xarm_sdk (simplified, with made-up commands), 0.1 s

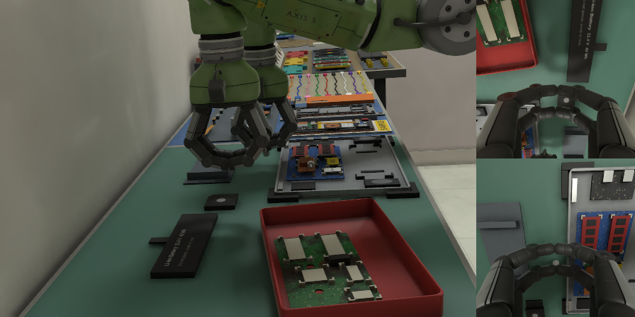R 499 32 34, -1 -4 -100, -100 1 1, 0, tips 19 -8 130, 18 5 130, -18 7 130, -18 -7 130. L 530 266 76, 0 0 -100, 100 -2 0, 0, tips 18 8 130, 18 -5 130, -18 -6 130, -18 6 130. Base. Camera 419 1044 324, 12 -95 -29, -99 -10 -8
right.set_servo_cartesian([498.6, 32.1, 34.0, 179.7, -2.2, -90.7])
right.set_gripper_position(0)
right.move_thumb(18.6, -8.0, 130.0)
right.move_index(18.4, 5.3, 130.0)
right.move_middle(-18.4, 7.3, 130.3)
right.move_ring(-18.4, -7.1, 130.3)
left.set_servo_cartesian([529.8, 266.1, 75.6, 179.9, 0.0, 88.9])
left.set_gripper_position(0)
left.move_thumb(18.4, 8.2, 130.2)
left.move_index(18.4, -4.6, 130.2)
left.move_middle(-18.4, -6.5, 129.7)
left.move_ring(-18.4, 6.5, 130.0)
base.move(0.0, 0.0, 0.0)

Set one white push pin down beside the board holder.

right.set_servo_cartesian([516.0, 31.7, 24.8, 180.0, -2.1, -90.8])
right.set_gripper_position(1)
right.move_thumb(18.6, -6.9, 129.3)
right.move_index(18.4, 3.7, 129.2)
right.move_middle(-18.4, 4.7, 128.8)
right.move_ring(-18.4, -4.5, 128.8)
left.set_servo_cartesian([529.6, 266.1, 75.7, 179.9, 0.0, 88.9])
left.set_gripper_position(2)
left.move_thumb(18.4, 6.7, 129.7)
left.move_index(18.4, -1.8, 128.8)
left.move_middle(-18.4, -4.8, 128.6)
left.move_ring(-18.4, 3.9, 128.9)
base.move(0.1, -0.1, 0.0)
